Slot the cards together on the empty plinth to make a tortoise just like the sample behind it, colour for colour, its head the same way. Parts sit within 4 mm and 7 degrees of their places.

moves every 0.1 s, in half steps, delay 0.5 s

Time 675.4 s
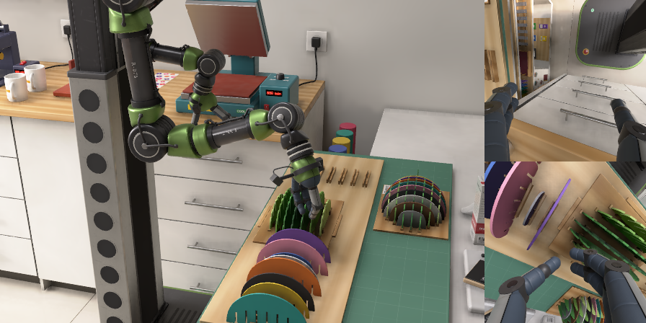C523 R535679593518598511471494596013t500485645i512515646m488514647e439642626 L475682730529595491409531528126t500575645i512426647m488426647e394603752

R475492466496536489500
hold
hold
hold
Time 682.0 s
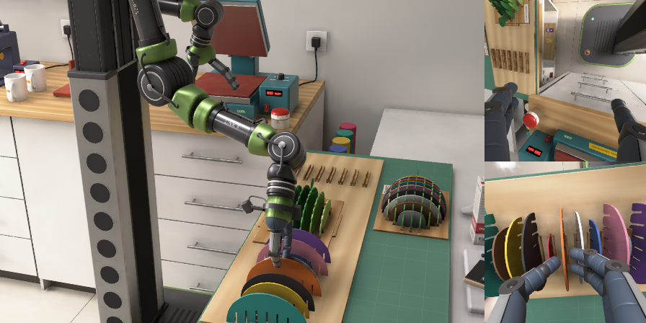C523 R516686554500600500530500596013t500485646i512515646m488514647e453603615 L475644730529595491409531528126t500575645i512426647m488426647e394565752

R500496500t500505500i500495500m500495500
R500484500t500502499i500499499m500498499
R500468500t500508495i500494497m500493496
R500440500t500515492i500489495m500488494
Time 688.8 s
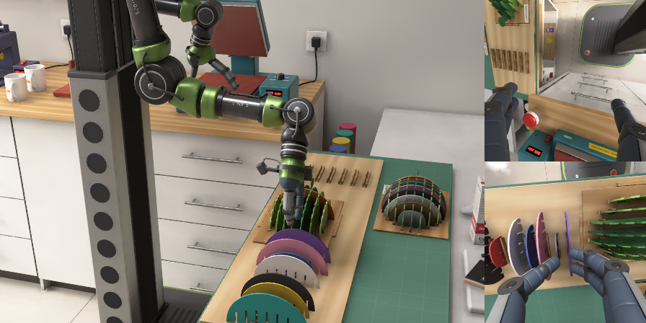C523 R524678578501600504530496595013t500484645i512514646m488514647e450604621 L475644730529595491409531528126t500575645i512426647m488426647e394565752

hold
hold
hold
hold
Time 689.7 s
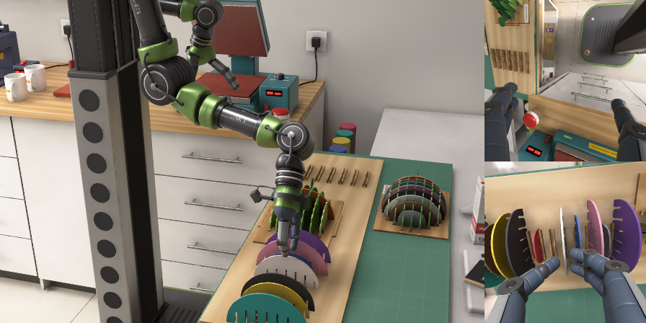C523 R521683559500600501530499595013t500484645i512514646m488514647e454602616 L475644730529595491409531528126t500575645i512426647m488426647e394565752

hold
hold
hold
hold
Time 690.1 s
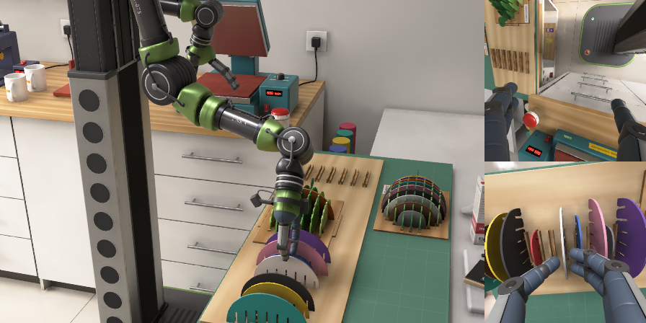C523 R521687559500600500530501595013t500484645i512514646m488514647e455602616 L475644730529595491409531528126t500575645i512426647m488426647e394565752

R500500500t500504500i500496500m500495500
R498500499
Ri500495500m500495500
Rt500504500i500495500m500495500
Rt500504500i500495500m500495500
R500496500t500504500i500495500m500495500
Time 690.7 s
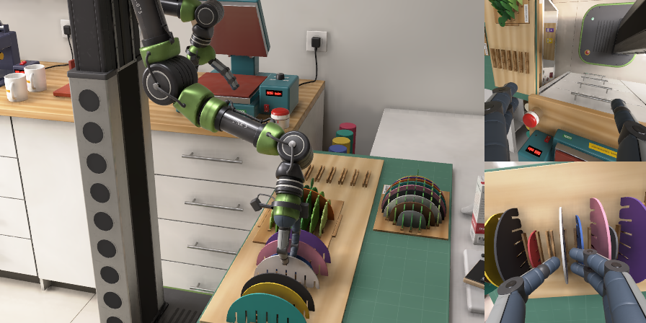C523 R521688559500600499530501595013t500484645i512514646m488514647e456602615 L475644730529595491409531528126t500575645i512426647m488426647e394565752

R500486500t500500499i500499500m500499499
R500468500t500507497i500495498m500494497
R499438502t500514493i500490495m500489494
R499410504t500518491i500487493m500486493
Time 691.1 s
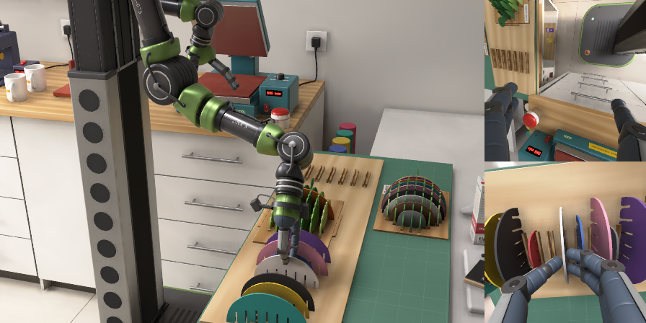C523 R521688559500600499530501595003t500489645i512509647m488509647e456602615 L475644730529595491409531528126t500575645i512426647m488426647e394565752

R503390522i500487493
R506384545501500498500i500486493m500486493
R514406581504500498500
R517440613506500499500
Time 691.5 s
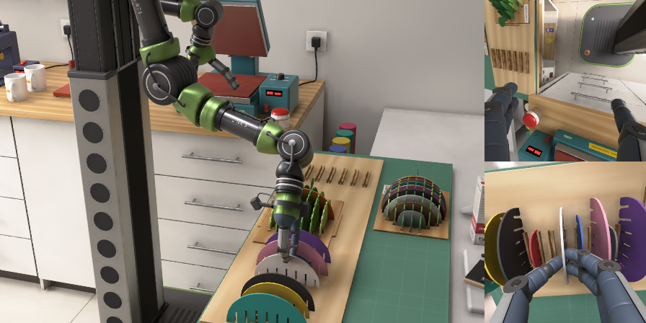C523 R521686559500600499530501595000t500490645i512507647m488507646e455602616 L475644730529595491409531528126t500575645i512426647m488426647e394565752

R522472637506500499500
R524494647508500499500
R525504649
R525508649508500499500
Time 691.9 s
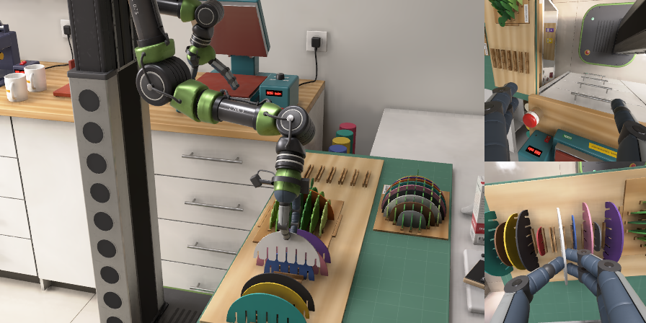C523 R522669563500600499530501595000t500492644i512506646m488506646e450604619 L475644730529595491409531528126t500575645i512426647m488426647e394565752

R525510649507500498500
R523508645507500498500
R520508626507500498500
R515506599
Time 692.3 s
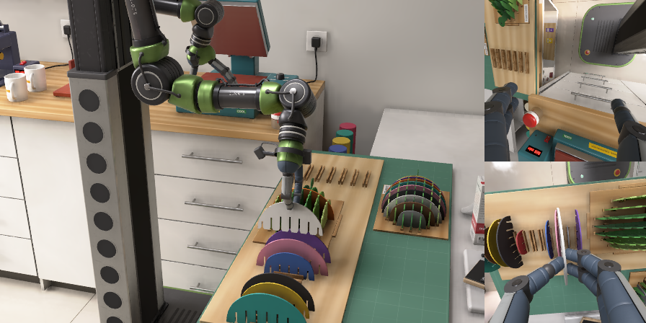C523 R525664583501600502530498595000t500492644i512506646m488506646e447604623 L475644730529595491409531528126t500575645i512426647m488426647e394566752

R510506563506500499500
R505504534
hold
hold
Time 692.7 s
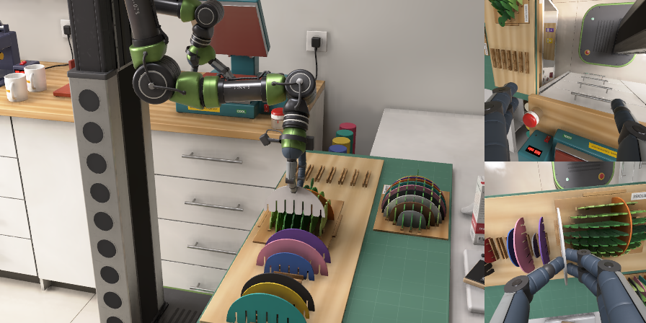C523 R529665606502600505530495595000t500492644i512506646m488506646e447604626 L475644730529595491409531528126t500575645i512426647m488426647e394565752

hold
hold
R500502500503500500500
R501508498504500501500
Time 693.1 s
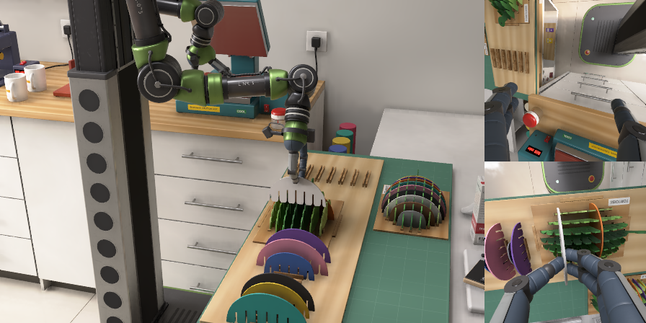C523 R531666616503600507530493595000t500492644i512506646m488506646e448604627 L475644730529595491409531528126t500575645i512426647m488426647e394565752

R501524498
R500542497503500500500
R498556499
R498560499
R500556500
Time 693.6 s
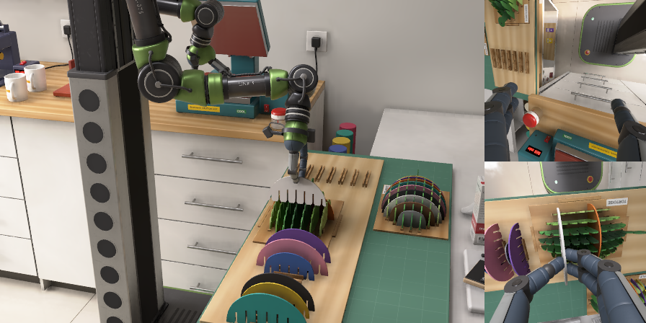C523 R531666616503600508530492595000t500492644i512506646m488506646e449604627 L475644730529595491409531528126t500575645i512426647m488426647e394565752

R499550502
R499544502
R497540500
R497528500
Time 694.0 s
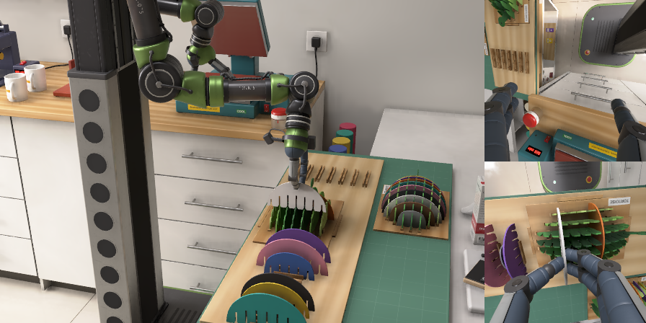C523 R531673616503600510530490595000t500492644i512506646m488506646e450604627 L475644730529595491409531528126t500575645i512426647m488426647e394565752

hold
hold
hold
hold
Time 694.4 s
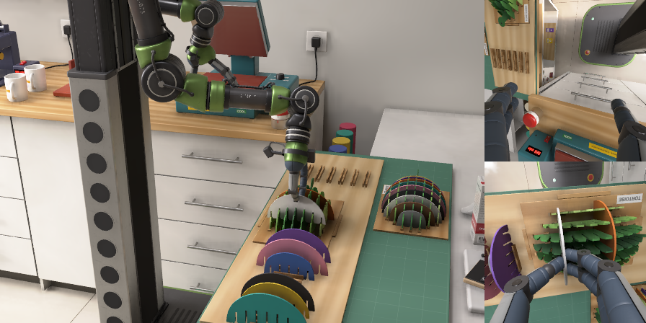C523 R531681616503599510530490595000t500492644i512506646m488506646e451604627 L475644730529595491409531528126t500575645i512426647m488426647e394565752

hold
R500498500t500508497i500493497m500493497
Rt500499500i500499500m500499500
R500496500t500498500i500501500m500501500
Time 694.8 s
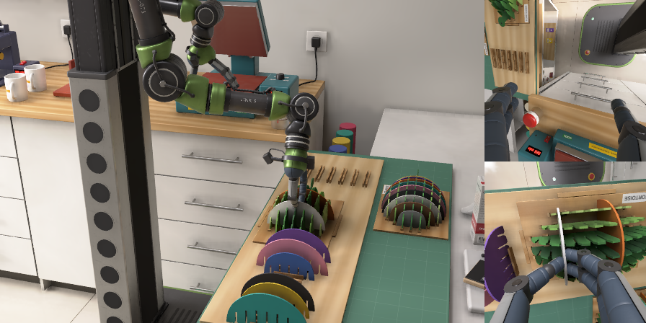C523 R531684616503599510530490595000t500492644i512506646m488506646e451604627 L475644730529595491409531528126t500575645i512426647m488426647e394565752

R500492500t500498500i500503500m500503500
R500484500t500497500i500504500m500504500
R498474496i500504500m500504500
R495452484i500504500m500505500
R492438464499500502500t500498500i500503500
R484448428497500500500t500498501i500503500
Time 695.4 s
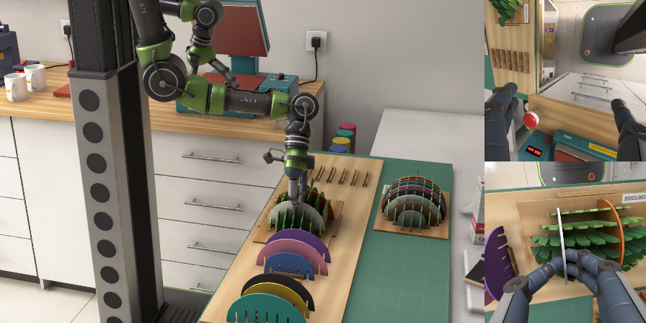C523 R531683616503599510530490595001t500489645i512508647m488508647e451604627 L475644730529595491409531528126t500575645i512426647m488426647e394565752

R477472395496500502500
R472496371494500501500m500501500
R471510360494500501500t500499500
R469514356493500502500
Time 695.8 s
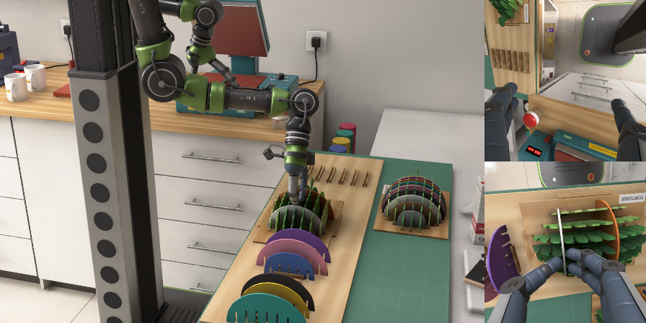C523 R531679615503599510530490595008t500487645i512512646m488512646e450604626 L475644730529595491409531528126t500575645i512426647m488426647e394565752

R467516355493500502500
R469516356493500502500
R469516356493500502500
R469516356492500501500
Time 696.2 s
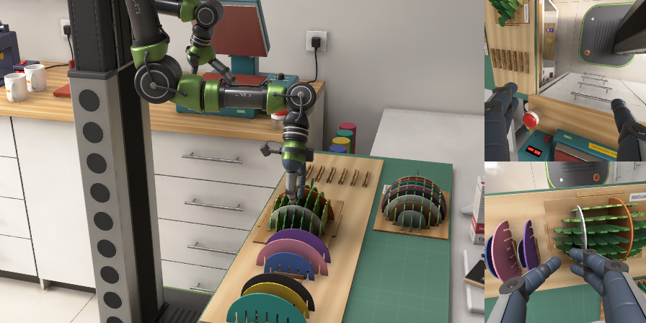C523 R528674600502600508530492595012t500485646i512514647m488514646e447604624 L475644730529595491409531528126t500575645i512426647m488426647e394565752

R469516356
R469516356492498501500
R471514360
R475512381
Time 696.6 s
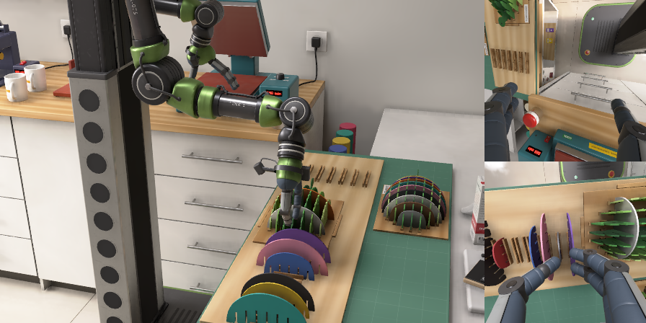C523 R523677577501600506530494595013t500485645i512514647m488514647e449604621 L475644730529595491409531528126t500575645i512426647m488426647e394565752

R480508407494500501500
R486504442
hold
R497500490
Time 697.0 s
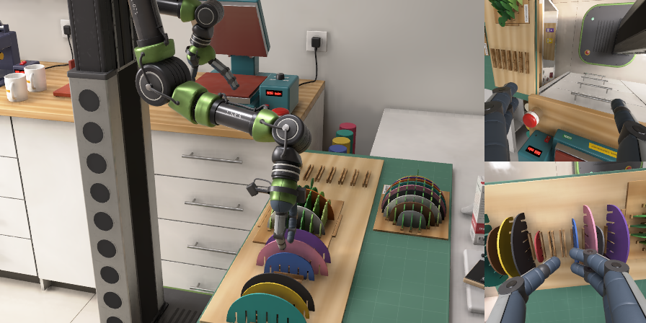C523 R518679554500600503530497595013t500484645i512514647m488514647e453602614 L475644730529595491409531528126t500575645i512426647m488426647e394565752

hold
hold
hold
R499512502
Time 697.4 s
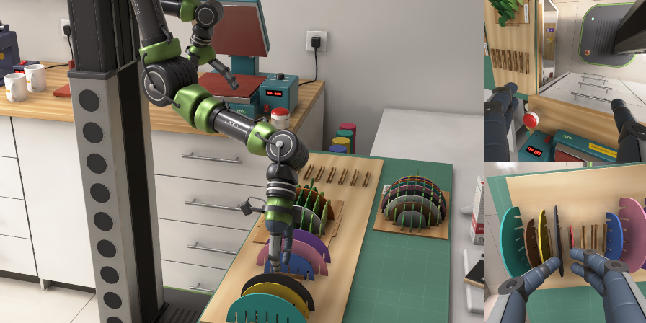C523 R515681540500600501529499596013t500484645i512514647m488514647e456601609 L475644730529595491409531528126t500575645i512426647m488426647e394565752

R498524503
R498532503
R498532503
R499522502
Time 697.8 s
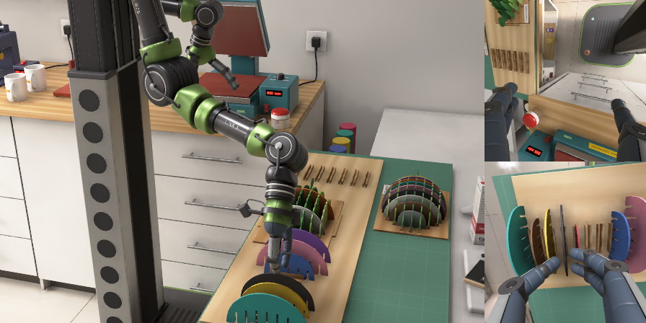C523 R515681539500600500530500596013t500484645i512514647m488514647e457601609 L475644730529595491409531528126t500575645i512426647m488426647e394565752

hold
hold
hold
hold
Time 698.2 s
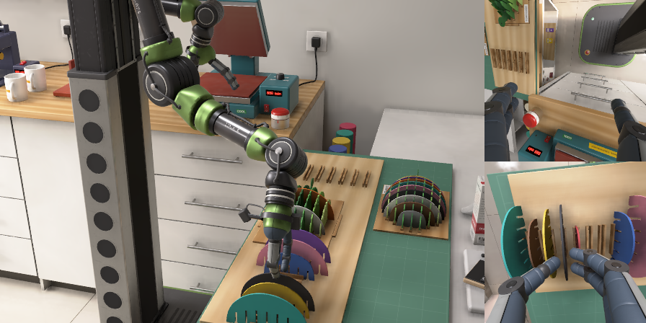C523 R515685539500600500530500596013t500484645i512514647m488514647e457600608 L475644730529595491409531528126t500575645i512426647m488426647e394565752

R500498500t500505500i500495500m500495500
R498498499
Ri500495500m500495500
Rt500505500i500495500m500495500
Rt500505500i500495500m500495500
R500498500i500495500m500495500
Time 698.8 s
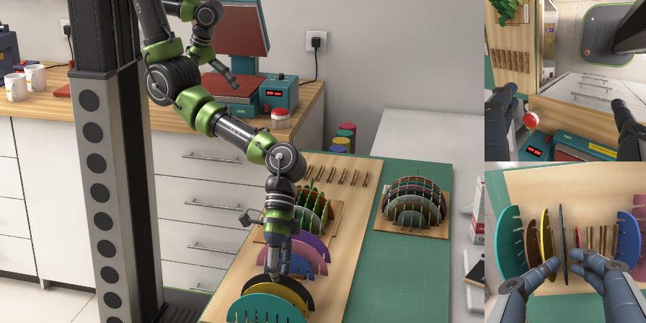C523 R515687539500600500530500596013t500485645i512514647m488514647e458600608 L475644730529595491409531528126t500575645i512426647m488426647e394565752

R499486502t500503498i500497498m500497498
R499470502t500510494i500492496m500492496
R500438503t500517490i500487493m500487493
R501412508t500518490i500486493
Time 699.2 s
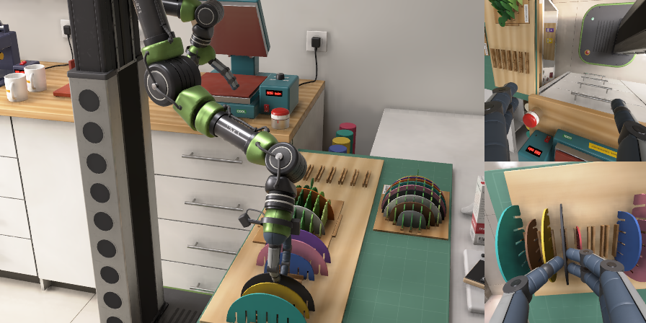C523 R515686539500600500530500596002t500490645i512509647m488509647e458600608 L475644730529595491409531528126t500575645i512426647m488426647e394565752

R505392529m500486493
R511392558t500516492
R519416595503500500500
R525446622i500486493
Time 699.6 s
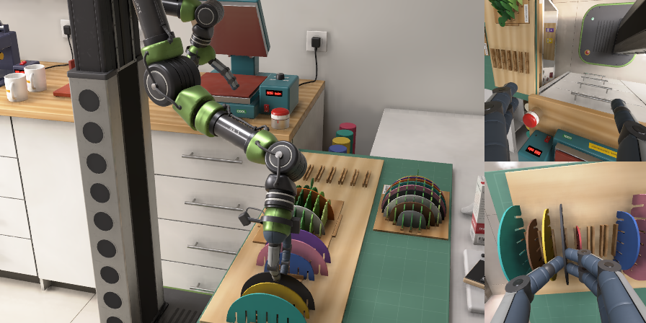C523 R515684539500600500530500596000t500492645i512507646m488507646e457601609 L475644730529595491409531528126t500575645i512426647m488426647e394565752

R529474640506500499500
R532488647506500499500
R530496649506500499500
R530498649506500499500
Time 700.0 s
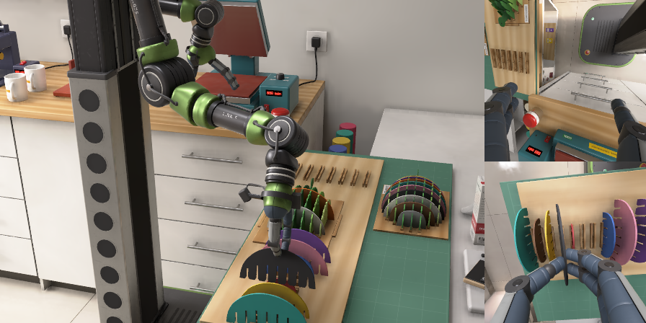C523 R516669544500600500530500596000t500493644i512507646m488507646e452603614 L475644730529595491409531528126t500575645i512426647m488426647e394566752

R529500650506500499500
R532500650507500498500
R531500651
R532500650507500498500
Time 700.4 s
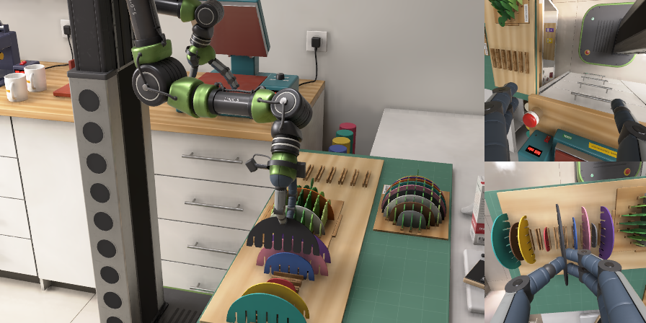C523 R520664565501600502530498596000t500493644i512507646m488507646e448604621 L475644730529595491409531528126t500575645i512426647m488426647e394566752

R532498650
R531498644506500499500
R527498626506500499500
R521500599
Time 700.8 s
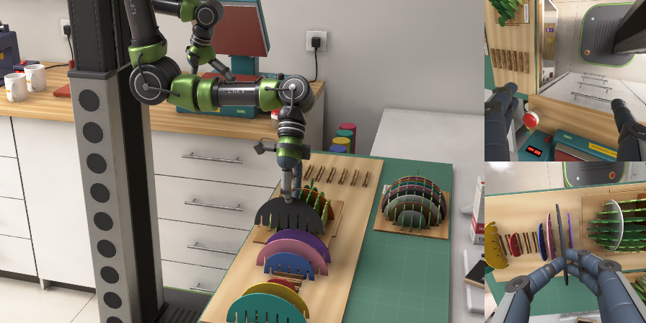C523 R525663588502600504529496595000t500493644i512507646m488507646e446604624 L475644730529595491409531528126t500575645i512426647m488426647e394566752

R513500562
R507500533
hold
hold
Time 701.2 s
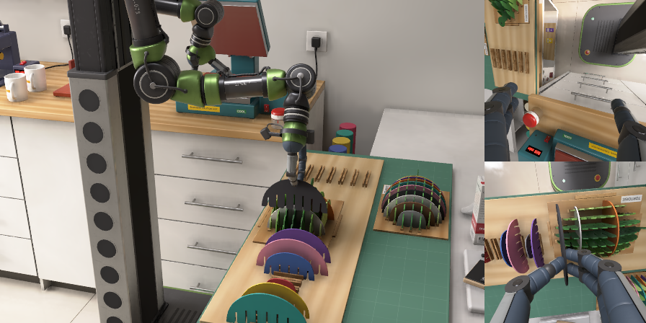C523 R530663611502600506529494595000t500493644i512507646m488507646e448604627 L475644730529595491409531528126t500575645i512426647m488426647e394565752

hold
hold
R500504497506502499500t500515493
R499510494511502498500
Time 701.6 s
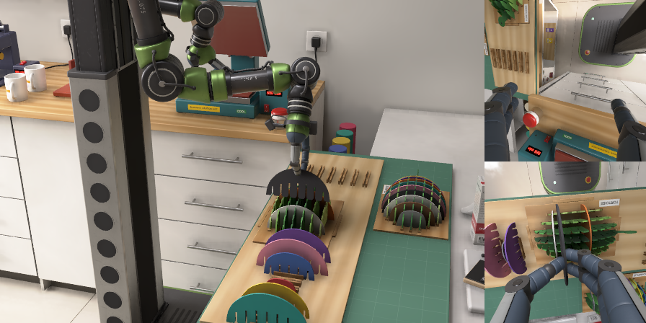C523 R532663621503600507529493595000t500493644i512507646m488507646e450604628 L475644730529595491409531528126t500575645i512426647m488426647e394565752

R499524494
R498538496
R498550499
R498554499501500498500
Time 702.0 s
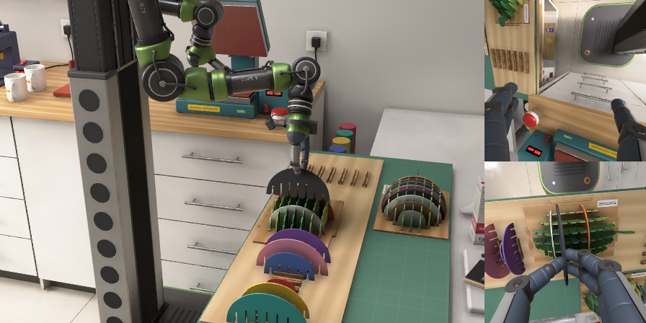C523 R533663621503600508530492595000t500493644i512507646m488507646e450604628 L475644730529595491409531528126t500575645i512426647m488426647e394565752

R500552500
R499546502
R499540502
R499538502
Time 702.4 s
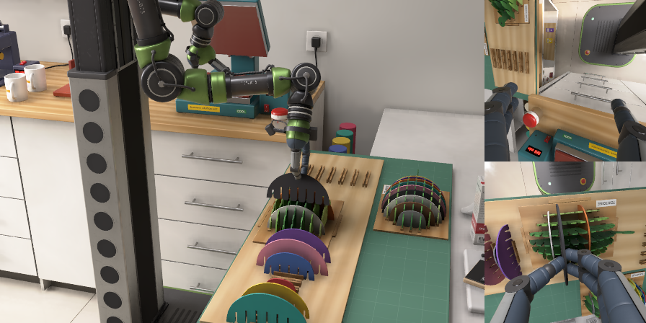C523 R532668621503599512530487594000t500493644i512507646m488507646e450604627 L475644730529595491409531528126t500575645i512426647m488426647e394565752

R500534500
R498532499
R498522499
hold
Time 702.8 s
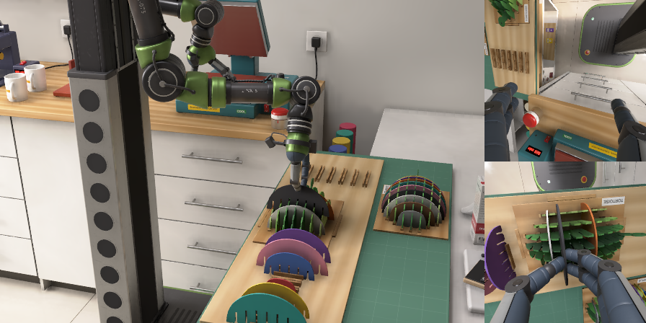C523 R532676621503599513530487594000t500493644i512507646m488507646e451604627 L475644730529595491409531528126t500575645i512426647m488426647e394565752

hold
hold
R500500500
hold
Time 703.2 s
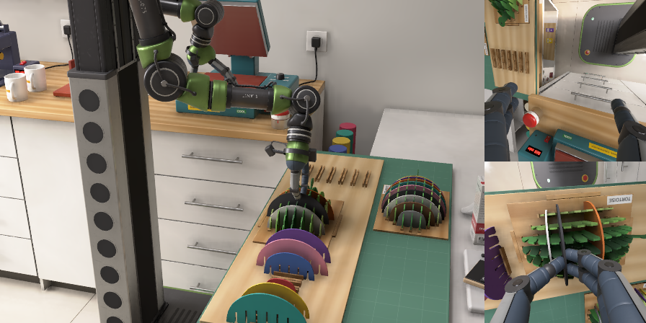C523 R532681621504599513530487594000t500493644i512507646m488507646e452603627 L475644730529595491409531528126t500575645i512426647m488426647e394565752

Rt500511495i500489495m500489495
R500498500t500504498i500496498m500496498
Rt500499500i500501500m500501500
R500496500t500498500i500502500m500502500
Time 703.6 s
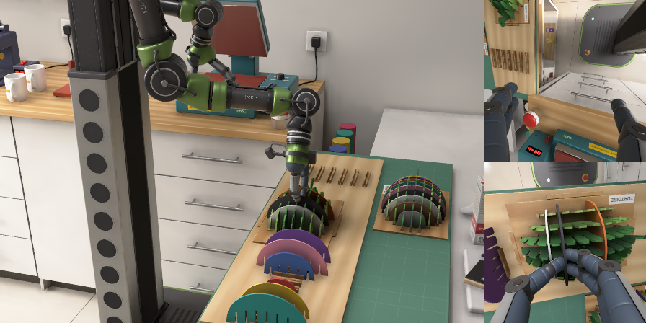C523 R532682621504599513530487594000t500493644i512507646m488507646e452603627 L475644730529595491409531528126t500575645i512426647m488426647e394565752

R500492500t500497500i500503500m500503500
R499484502t500496500i500504500m500504500
R498474499
R497456488i500504500m500504500
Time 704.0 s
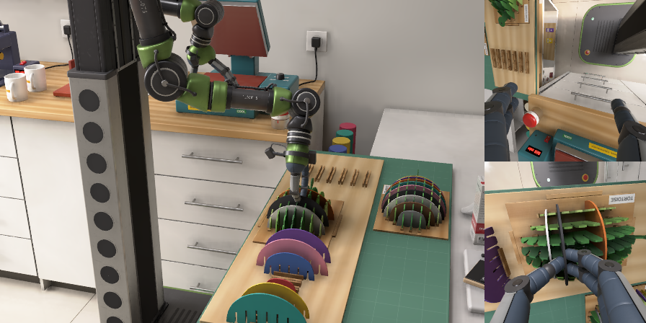C523 R532682621504599513530487594000t500491644i512508646m488508646e452603627 L475644730529595491409531528126t500575645i512426647m488426647e394565752

R495442471497500500500t500498501
R490454437496500502500t500498501
R483480407493500502500
R480504384492500504500
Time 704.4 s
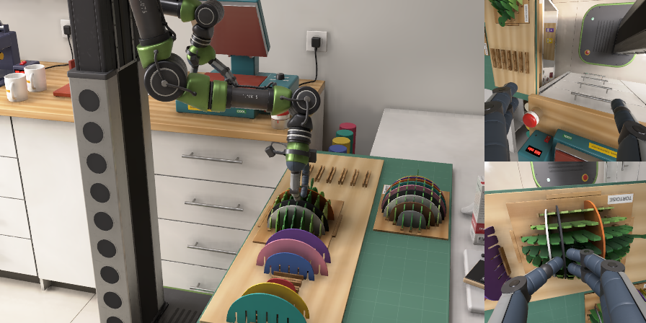C523 R533680621504599513530487594007t500487645i512512646m488512646e452604627 L475644730529595491409531528126t500575645i512426647m488426647e394565752

R478518373490500503500t500499500
R479524371489500504500
R481526370488500503500
R479526371488500503500
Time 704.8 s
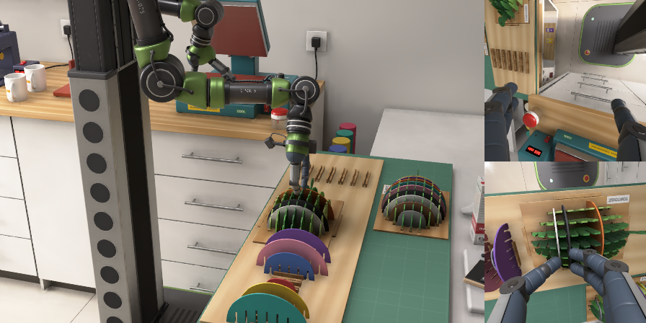C523 R531673613503599511530488595012t500485645i512514646m488514646e450604626 L475644730529595491409531528126t500575645i512426647m488426647e394565752

R480524377489500502500
R481520395492500501500
R486516419492500501500
R490510450
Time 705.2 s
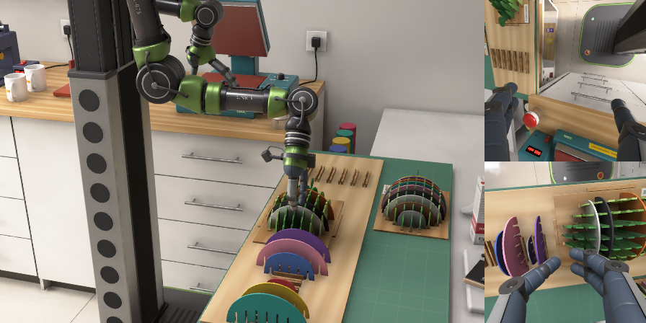C523 R528676593501600507530493595013t500485645i512514646m488514646e450604624 L475644730529595491409531528126t500575645i512426647m488426647e394565752

hold
hold
hold
R500498500
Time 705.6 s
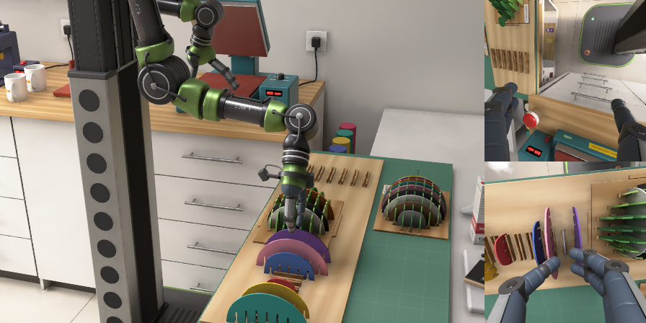C523 R526680576500600502530498595013t500484645i512514646m488514646e452603620 L475644730529595491409531528126t500575645i512426647m488426647e394565752

hold
R500502500
R500512500500498500500
R503524500
R503528500
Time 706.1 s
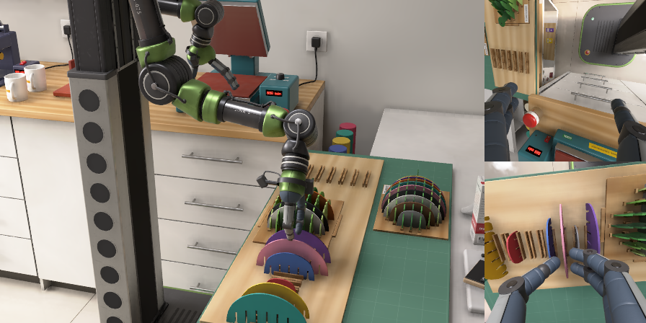C523 R525680573500600500530500595013t500484645i512514646m488514646e453603620 L475644730529595491409531528126t500575645i512426647m488426647e394565752

R502528501
R500520500
hold
hold
hold
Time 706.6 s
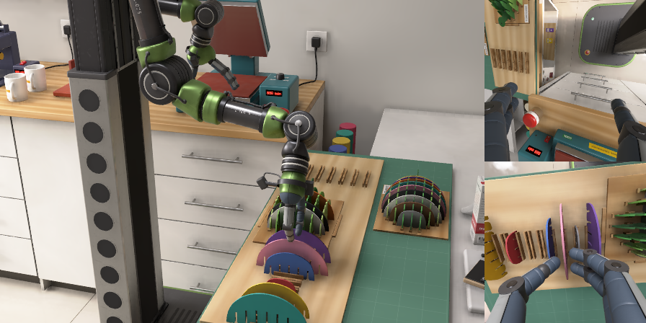C523 R525682573500600500530500596013t500484645i512514646m488514646e454603619 L475644730529595491409531528126t500575645i512426647m488426647e394565752

hold
Rt500505500i500495500m500495500
R498500499
Rt500505500
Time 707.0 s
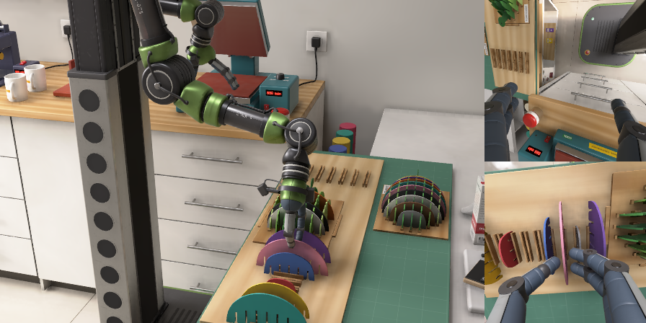C523 R525686573500600500530500596013t500484645i512514646m488514646e454603619 L475644730529595491409531528126t500575645i512426647m488426647e394565752

Rt500505500i500495500m500495500
Rt500505500i500495500m500495500
R500496500t500505500i500495500m500495500
R500484500t500504498i500497499m500497499
R499470502t500511494i500492496m500492496
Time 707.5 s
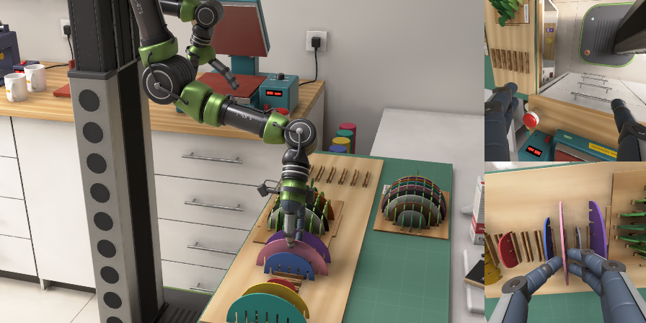C523 R525686572500600500530500596004t500489645i512510646m488510646e454603619 L475644730529595491409531528126t500575645i512426647m488426647e394565752

R499442502t500517490i500487493m500487493
R501418506t500518490i500486493m500486493
R503398522t500518491i500485493m500485493
R507394548503500500500t500517491
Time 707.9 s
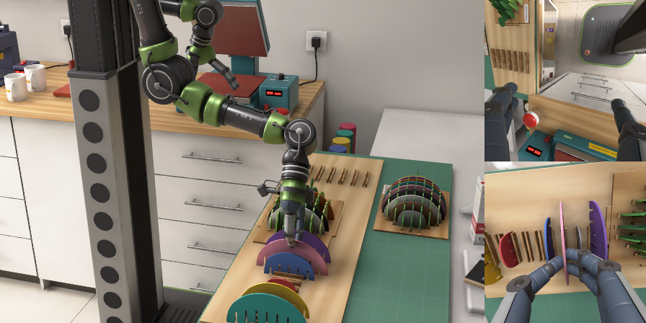C523 R525685572500600500530500596000t500491646i512508647m488508647e454603619 L475644730529595491409531528126t500575645i512426647m488426647e394565752

R511412581i500484492m500484492
R516438608506500499500t500516492
R519466627506500499500
R520482636508500499500
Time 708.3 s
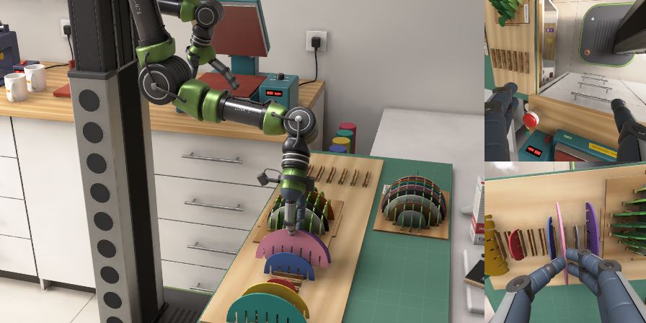C523 R526675573500600500530500596000t500494644i512508647m488508647e451603620 L475644730529595491409531528126t500575645i512426647m488426647e394565752

R520490639508500499500
R522494640508500499500
R520496639507500498500
R521496634507500498500
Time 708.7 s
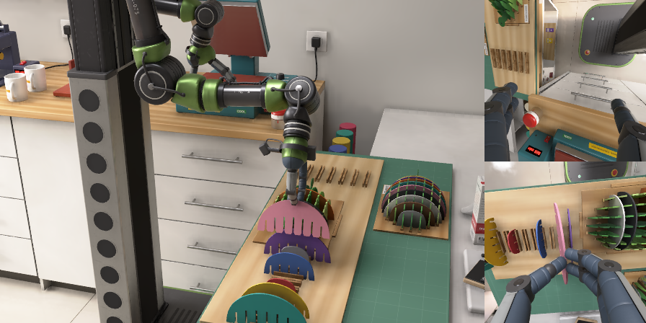C523 R528663587501600502530498596000t500494644i512508647m488508647e449604623 L475644730529595491409531528126t500575645i512426647m488426647e394566752

R519496615507500498500
R514496591
R508498556
hold
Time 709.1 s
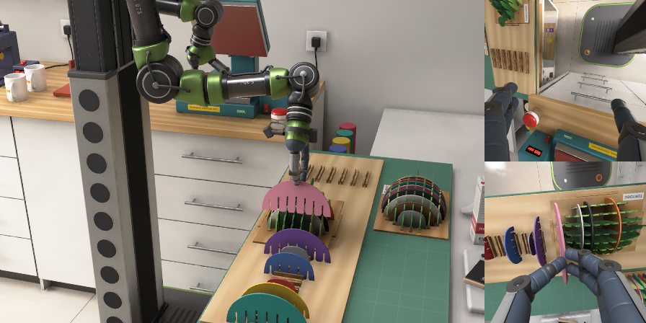C523 R531662609502600505529495595000t500494644i512508647m488508647e449604626 L475644730529595491409531528126t500575645i512426647m488426647e394565752

hold
hold
hold
R500506500502506501500
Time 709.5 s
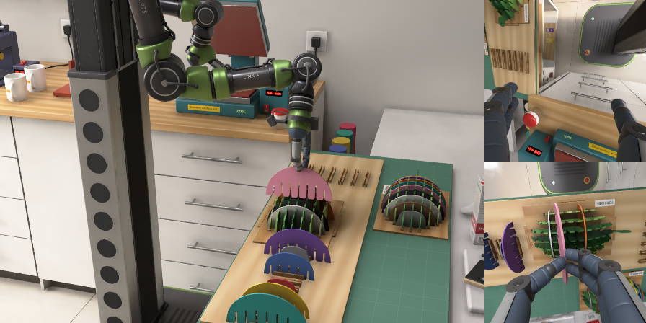C523 R534661625502600507529492595000t500494644i512508647m488508647e452603628 L475644730529595491409531528126t500575645i512426647m488426647e394565752

R503514500500510500500
R503528500
R501540498499506502500
R500550500
R497556500t500515493
